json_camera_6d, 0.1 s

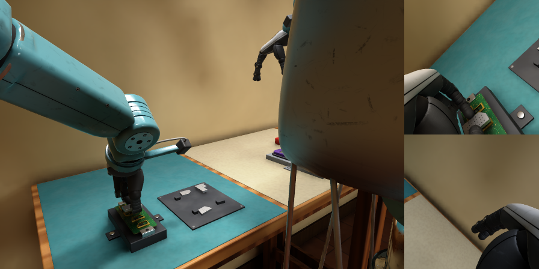R 212 -175 814, 3 96 26, -60 -19 78, 96, tips 15 -12 123, 21 106 124, 4 106 125. L -145 150 533, 3 97 26, 56 20 -80, 6, tips 18 -32 107, 18 -60 108, 6 -45 62. Base. Camera 318, -3 -96 -26
{"right": {"position": [0.212, -0.175, 0.814], "rotation": [-0.801, 0.181, -0.570, -0.598, -0.194, 0.778], "gripper": 0.096, "thumb": [0.015, -0.012, 0.123], "index": [0.021, 0.106, 0.124], "middle": [0.004, 0.106, 0.125]}, "left": {"position": [-0.145, 0.150, 0.533], "rotation": [0.829, -0.168, 0.534, 0.559, 0.200, -0.804], "gripper": 0.006, "thumb": [0.018, -0.032, 0.107], "index": [0.018, -0.060, 0.108], "middle": [0.006, -0.045, 0.062]}, "base": [0.000, 0.000, 0.000]}

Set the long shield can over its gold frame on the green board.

{"right": {"position": [0.212, -0.175, 0.815], "rotation": [-0.801, 0.181, -0.570, -0.598, -0.194, 0.778], "gripper": 0.096, "thumb": [0.015, -0.012, 0.123], "index": [0.021, 0.106, 0.124], "middle": [0.004, 0.106, 0.125]}, "left": {"position": [-0.145, 0.153, 0.534], "rotation": [0.833, -0.180, 0.523, 0.552, 0.214, -0.806], "gripper": 0.000, "thumb": [0.018, -0.036, 0.104], "index": [0.019, -0.055, 0.106], "middle": [0.006, -0.045, 0.062]}, "base": [0.000, 0.000, 0.000]}
